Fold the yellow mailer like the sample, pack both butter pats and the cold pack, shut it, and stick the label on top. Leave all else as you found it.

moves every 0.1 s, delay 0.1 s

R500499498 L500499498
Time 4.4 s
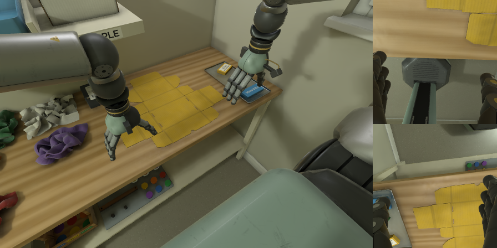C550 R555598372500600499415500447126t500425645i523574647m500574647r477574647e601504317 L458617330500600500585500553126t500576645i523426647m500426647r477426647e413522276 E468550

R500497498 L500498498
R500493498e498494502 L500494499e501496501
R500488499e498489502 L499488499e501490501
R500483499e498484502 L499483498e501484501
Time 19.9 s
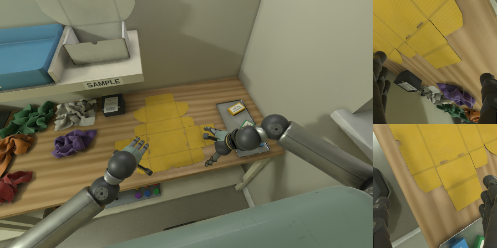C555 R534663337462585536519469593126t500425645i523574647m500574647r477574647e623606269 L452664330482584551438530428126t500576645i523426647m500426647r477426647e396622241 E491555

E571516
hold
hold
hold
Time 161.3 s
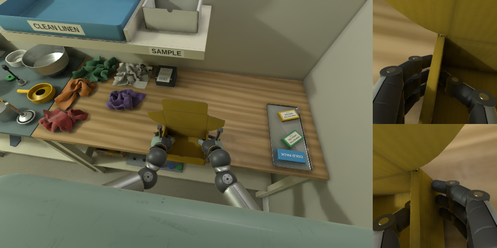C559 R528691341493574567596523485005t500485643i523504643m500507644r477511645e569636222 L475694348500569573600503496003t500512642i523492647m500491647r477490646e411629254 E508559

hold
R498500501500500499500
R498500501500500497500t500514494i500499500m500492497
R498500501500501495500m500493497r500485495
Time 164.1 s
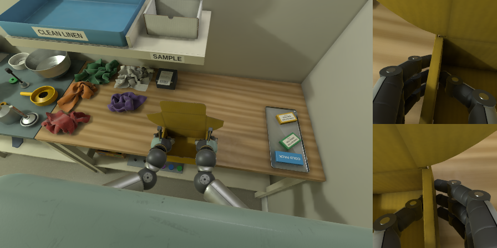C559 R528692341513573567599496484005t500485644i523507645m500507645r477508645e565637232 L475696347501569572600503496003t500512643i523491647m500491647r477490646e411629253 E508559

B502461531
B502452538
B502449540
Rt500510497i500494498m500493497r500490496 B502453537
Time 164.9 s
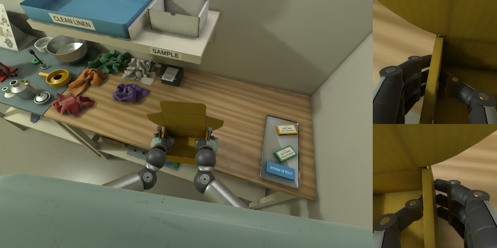C559 R527692341513573567599497484005t500485644i523507646m500507646r477507646e562637232 L473696347500569572600504496003t500512643i523491647m500491647r477490646e408629253 E508559

Ri500492497m500491496
Rr500489495
hold
hold
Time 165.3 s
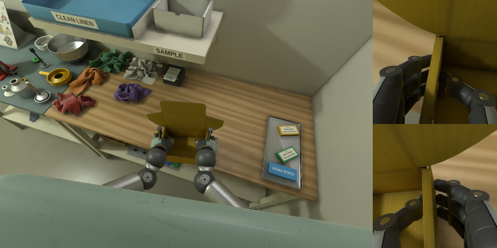C559 R528692341514573567599496484005t500485644i523506646m500507645r477507645e566637232 L475696347501569572600503496003t500512643i523491647m500491647r477490646e412629253 E508559

hold
hold
hold
hold
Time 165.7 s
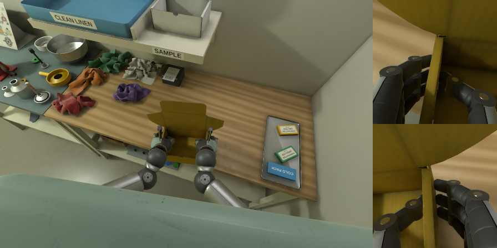C559 R528692341513573567599496484005t500485644i523506646m500507645r477507645e565637232 L475696347500569572600503496003t500512643i523491647m500491647r477490646e411629253 E508559

R504500508500499500500 L504499507500499500500
R508502518 L508499516500498500500
R511503527500498500500t500510496i500494497m500493497r500490496 L512500524500498500500
R512504532500497501500t500508498i500495498m500494498r500492497 L513500528500498500500t500487494i500511495m500510495
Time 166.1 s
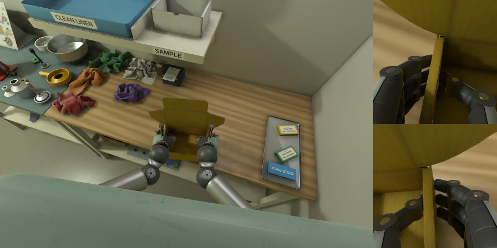C559 R530693347513573567599496485005t500485644i523507646m500507645r477507645e566636234 L477696352499570572600503498003t500512643i523492647m500491647r477490646e414630255 E508559

R512504532500497501500e503498520 L513500527500497500500t500485493i500512495m500511495e521504520
R511504530500497500500e503497521 L512500525501497500500r500511495
R509505523t500508497e501497517 L510502519i500511495
R506506515500498500500t500509497i500493497 L506504512500499499500
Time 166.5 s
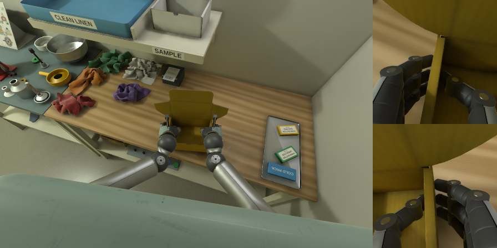C559 R535695360510573567599496490005t500484645i523507646m500507646r477507646e566636242 L481697364496569572600504502003t500512643i523492647m500491647r477490646e423632263 E508559

R502506507 L503505504
R501505502t500508497i500494497 L501504500
Rt500509497i500493497r500492496 L501502499
Rt500508497i500494497
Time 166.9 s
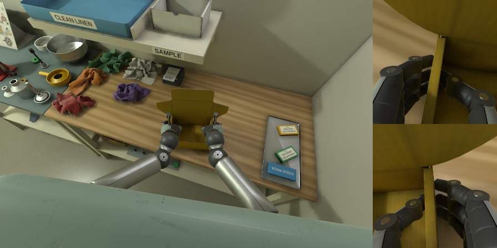C559 R536698364509573568600496491005t500484645i523507646m500507646r477507646e566635245 L482699366495569572600503503004t500512643i523492647m500491647r477490646e427633265 E508559

R500500499
Rt500510496i500493497m500493497
Rt500508497i500494498m500494498r500493497 Lt500488495i500508496m500509496r500509496
Rt500503499i500498499m500498499r500498499 L500500498t500496499i500503499m500503499r500503499
R500500499t500499500i500501500m500501500r500501500 Lt500501500i500499500m500499500r500499500
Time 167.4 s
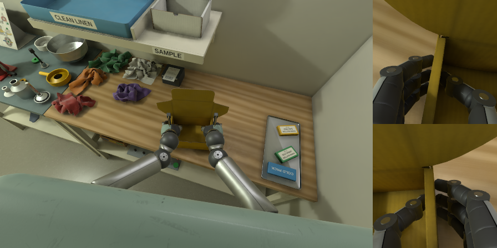C559 R536698364509573568600496491005t500485645i523508646m500507646r477507646e566635245 L482699366495569572600503503004t500513643i523492647m500491647r477490646e427633265 E508559

hold
R500497498t500499500m500501500r500501500 L500498498t500501500i500499500
R499490495t500499500i500501500 L500491495t500501500m500500499r500500499
R499483492t500496500i500503500m500503500r500503500 L500483491t500503499i500498499m500498499r500498499
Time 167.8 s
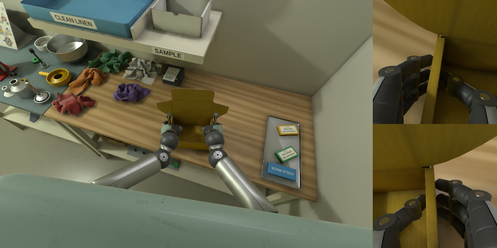C559 R536698363509573568600496491009t500483645i523509646m500509647r477509646e566635245 L482699366496570572600503503008t500514643i523490647m500489647r477488647e427633265 E508559

R499476488t500492500i500509500m500509500r500510500 L501476487t500509500i500491499m500491499r500491499
R500471484t500490500i500513500m500513500r500513500 L500471485501501501500t500513502i500486500m500486500r500487500e487497499
R505471478499498498500t500489500i500514500m500514500r500514500 L494470483501502502500t500515502i500485500m500486500r500487500e481495499
R512473473497494495500t500488500i500513500m500514500r500513500 L487470484502505503500t500515501i500486500m500487500r500488500e474492497
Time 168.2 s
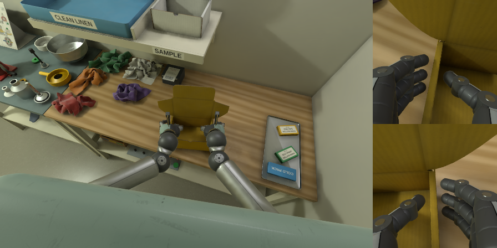C559 R536687358509573567600496492026t500475645i523519646m500519647r477519646e568636241 L482688361496569572600504502026t500523644i523480647m500479646r477478646e422632263 E508559

R523484467494489490500t500488500i500512500m500513500r500513500 L476478487503509506500t500512500i500489500m500490500r500491500e463487494
R534494463491484486500t500488500i500512500m500512500r500513500 L467485491504513509500t500507500e453481493
R542504466488479484500t500488500i500512500m500512500r500512500 L466493494502516511500t500503500e452476495
R545511475487477483500t500487500i500512500m500512500r500512500 L471498497499517512500t500500501e458475499
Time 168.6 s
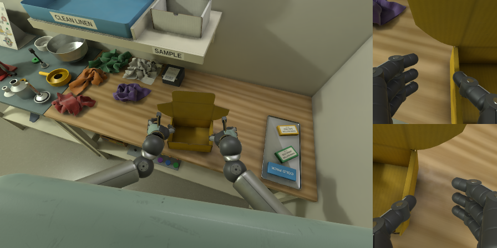C559 R547682343509579561597480512054t500462645i523534647m500534647r477534646e583634233 L471680356501566575598514486050t500536644i523468647m500468646r477468646e406626261 E508559

R547517483486475482500i500509500m500509500r500509500 L476504499495518513500e466476503
R545519490486474483500t500495500i500506500 L481508499492517514500t500499500e475480507
R540518493488477486500t500499500 L485508500492514513500
R532514494490481489500 L489506500493512510500
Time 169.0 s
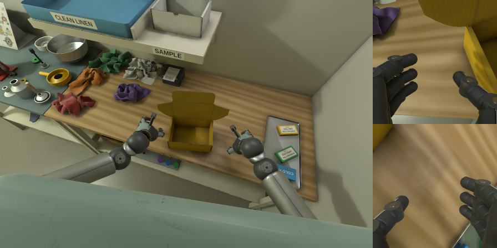C559 R567689337510587548577463552074t500452645i523544647m500544647r477544646e593631225 L461682355505572569587531461050t500535645i523467647m500467646r477468646e391616262 E508559

R517508495494489494500t500501500m500501500 L494503498495507506500
hold
R500499499
hold
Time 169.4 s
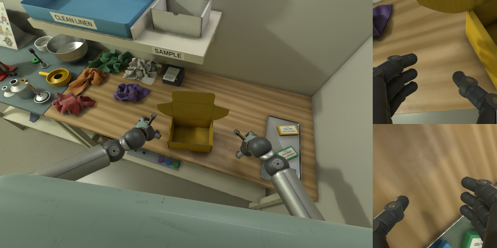C559 R573693335511590543566461564074t500453645i523545647m500545647r477544646e593631225 L459684355505577564580535452050t500535645i523467647m500467646r477468646e389614263 E508559

R500499500500500500500 L500500499
R504500500499499499500
R513502502497495496500
R526504504495489492500
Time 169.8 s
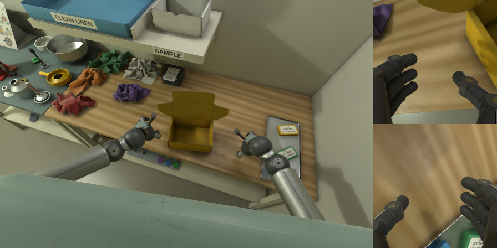C559 R575693336512590542565461566074t500453645i523545647m500545647r477544646e593631225 L459684355506577564580535452050t500535645i523467647m500467646r477468646e389614263 E508559

R539505505492484489500
R548506504488481488500e504498519
R555505502485477487500e502498522
R559503497483473488500e504497523
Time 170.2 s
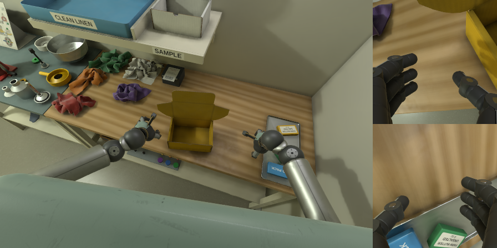C559 R593696338518593532539463585074t500453645i523545647m500545647r477544646e596630231 L459684355505577564580535452050t500535645i523467647m500467646r477468646e389614263 E508559

R558501492483472491500e506496524
R552499488483472495500e506495524 L500499499
R543497486484473497500e506493524
R535496485486474499500e506493522
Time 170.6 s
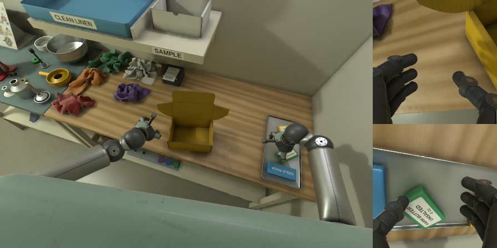C559 R617696334519597516496484599074t500453645i523545647m500545647r477544646e598628241 L459684355505577564580535452050t500535645i523467647m500467646r477468646e389614263 E508559

R526497486488477501500e505494519
R518497488491482503500e503495515
R511497492495488502500e502496511
R504498495497494501500
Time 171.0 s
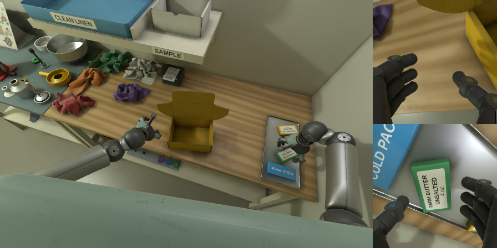C559 R627695329513599506465499594074t500453645i523545647m500545647r477544646e600626248 L459684355505577564580535452050t500535645i523467647m500467646r477468646e389614263 E508559

hold
R500499499500500500500
hold
hold
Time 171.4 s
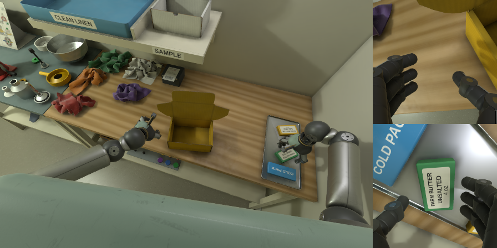C559 R628695328513599505462500592074t500453645i523545647m500545647r477544646e600625249 L459684355505577564580535452050t500535645i523467647m500467646r477468646e389614263 E508559

hold
hold
R499498498
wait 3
R501506500
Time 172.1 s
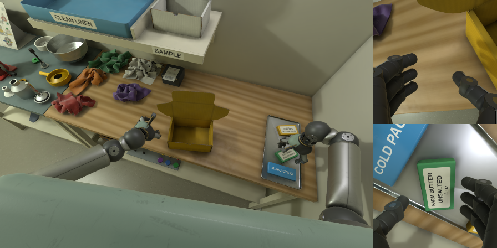C559 R628695328513599505462500592074t500453645i523545647m500545647r477544646e600625249 L459684355505577564580535452050t500535645i523467647m500467646r477468646e389614263 E508559

R502512502
R502516502
R502516502
R501513500
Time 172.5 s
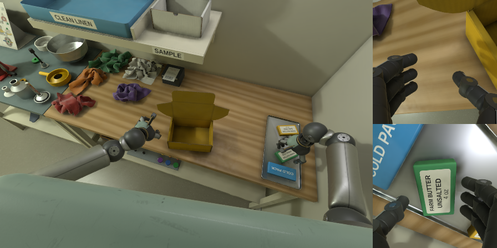C559 R629699329513599505462500592074t500453645i523545647m500545647r477544646e602624249 L459684355505577564580535452050t500535645i523467647m500467646r477468646e389614263 E508559

R500508500
R500504499
hold
hold
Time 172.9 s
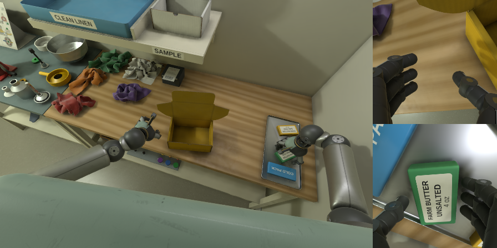C559 R629704330513599505462500592074t500453645i523544646m500545647r477544646e604623249 L459684355505577564580535452050t500535645i523467647m500467646r477468646e389614263 E508559

hold
Rt500503500i500496500m500497500r500496500
Rt500507500i500493500m500493500r500493500
Rt500510500i500489500m500490500r500490500
Rt500511500i500488500m500489500r500489500
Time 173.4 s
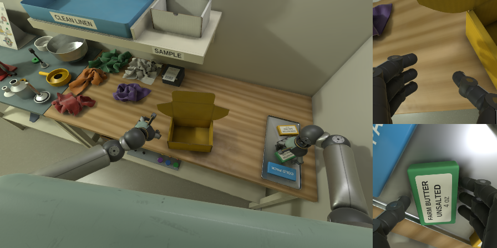C559 R629704330513599506462500592066t500457645i523542646m500541647r477540646e604623249 L459684355505577564580535452050t500535645i523467647m500467646r477468646e389614263 E508559

Rt500510500i500494500m500495500r500495500
Rt500501500i500495500m500495500r500495500
Rt500501500i500499500m500499500r500499500
Rt500505499i500498500m500497500r500497500
Rt500510498i500496500m500496499r500496499
Rt500512498i500495500m500495499r500495499
Rm500494499
Ri500494499r500494499
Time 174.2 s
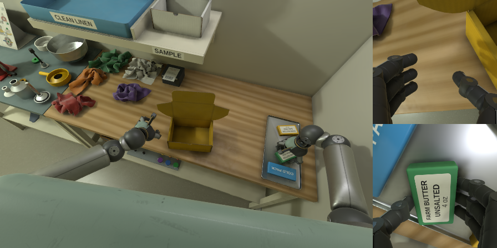C559 R629704330513599506462500592053t500464645i523536646m500535647r477534647e604623249 L459684355505577564580535452050t500535645i523467647m500467646r477468646e389614263 E508559

Rm500493499
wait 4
R499499499
R499495499
R499490499500499500500
R500486500
